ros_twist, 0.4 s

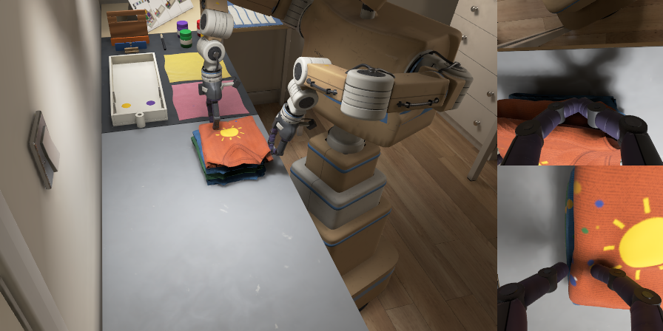R 400 -208 843, 3 8 -100, 30 95 8, 23, tips 0 -21 146, 0 19 145. L 315 -14 827, 10 -31 -95, 38 89 -25, 0, tips 0 4 144, 0 -6 146. Base. Camera 946 727 1584, -45 -61 -65, -82 57 4

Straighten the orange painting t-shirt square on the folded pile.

right_twist: {linear: {x: 0.006, y: 0.012, z: 0.000}, angular: {x: 0.00, y: 0.00, z: 0.00}}
right_gripper: {position: 0.013}
right_thumb: {thumb_x: 0.000, thumb_y: 0.014, thumb_z: 0.002}
right_index: {index_x: 0.000, index_y: -0.012, index_z: 0.000}
left_twist: {linear: {x: 0.000, y: 0.000, z: 0.000}, angular: {x: 0.00, y: 0.00, z: 0.00}}
left_gripper: {position: 0.000}
left_thumb: {thumb_x: 0.000, thumb_y: 0.000, thumb_z: 0.000}
left_index: {index_x: 0.000, index_y: 0.000, index_z: 0.000}
cmd_vel: {linear: {x: 0.000, y: 0.000}, angular: {z: 0.000}}
